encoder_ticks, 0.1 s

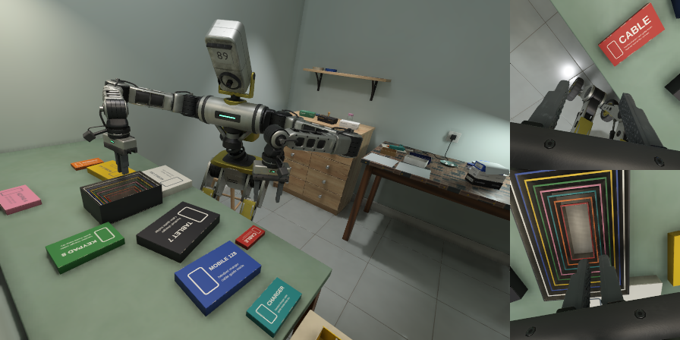R joints 104 46 -101 97 99 -88 61, 468 -218 126, 1 0 -100, -21 -98 0, 12. L joints 91 67 -84 118 94 -96 74, 377 279 117, 0 0 -100, 38 -92 0, 62. Torso joints 336. Base. Camera 1058 426 526, -87 -25 -41, -33 94 11
3234,2574,898,3147,3179,1048,2746,12,3081,2815,1096,3395,3115,953,2887,62,336,0,0,2048

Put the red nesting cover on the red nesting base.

3250,2646,910,3218,3184,1019,2646,12,3075,2787,1099,3354,3107,953,2778,62,336,0,0,2048
